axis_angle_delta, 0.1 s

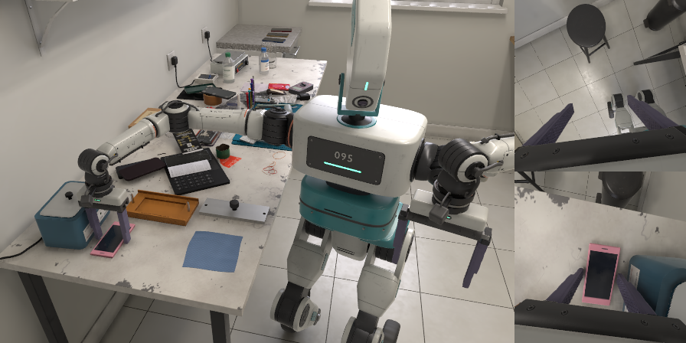R 450 -579 16, 0 0 -100, 30 -95 0, 80. L 350 267 210, 0 0 -100, 0 -100 0, 128. Base. Camera 1065 264 854, -73 -41 -54, -49 87 -1

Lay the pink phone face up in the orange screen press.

right position: 0.0 0.0 0.0; rotation: 0.09 -1.00 -0.04 0.1; gripper: 5.6
base: 0.0 0.0 0.0
